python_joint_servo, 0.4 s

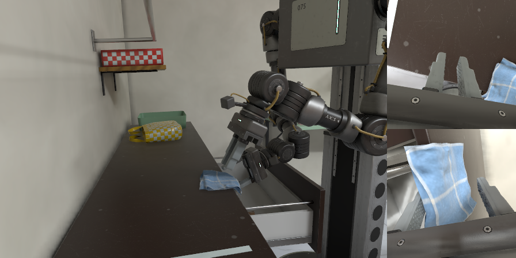R joints -5 -1 -60 81 66 -11 -78, 429 -64 813, 93 -12 -34, 33 -11 94, 72. L joints 14 -3 -21 108 15 -94 -6, 547 114 940, 45 -15 -88, -24 -97 4, 18. Torso joints 861. Base. Camera 896 662 1162, -42 -89 -20, -90 43 -4
right.servo_j([-0.084, -0.016, -1.055, 1.414, 1.152, -0.197, -1.365])
right.gripper.move(0.072)
left.servo_j([0.246, -0.049, -0.363, 1.879, 0.263, -1.639, -0.113])
left.gripper.move(0.018)
torso.move(0.861)
base.move(0.000, 0.000, 0.000)

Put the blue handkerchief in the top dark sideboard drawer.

right.servo_j([-0.089, -0.007, -1.061, 1.487, 1.171, -0.222, -1.424])
